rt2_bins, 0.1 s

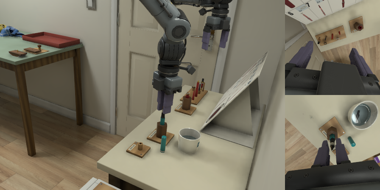R 371 -112 121, 0 0 -100, 100 10 0, 19. L 205 246 273, 0 0 -100, 0 -100 0, 94. Base. Camera 992 -581 518, -78 47 -41, 50 87 6

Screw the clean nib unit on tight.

0 128 128 128 128 128 149 254 128 128 128 128 128 128 0 128 128 128
